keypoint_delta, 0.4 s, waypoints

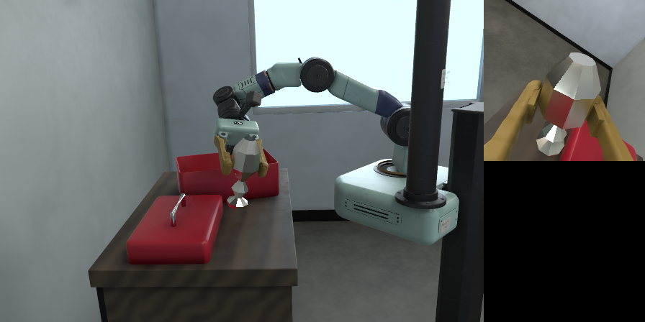R -7 239 785, 15 41 -90, -95 -18 -24, 52. Camera 391, -1 28 96, 100 5 0

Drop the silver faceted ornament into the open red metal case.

R520435589454577547489552531
